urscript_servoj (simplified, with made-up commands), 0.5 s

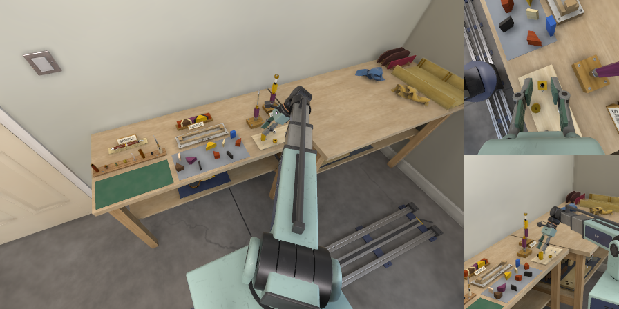R joints 37 84 110 112 32 -95 73, 633 -292 87, 19 52 -83, 94 -35 0, 34. Torso joints 656. Camera 24 141 838, 56 -23 -80, -39 -92 0
servoj([0.6519, 1.4676, 0.110, 0.112, 0.5644, -1.6503, 1.2664])
rq_move(165)
set_torso([0.656])

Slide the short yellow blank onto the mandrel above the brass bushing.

servoj([0.6512, 1.4325, 0.112, 0.114, 0.5630, -1.6210, 1.2489])
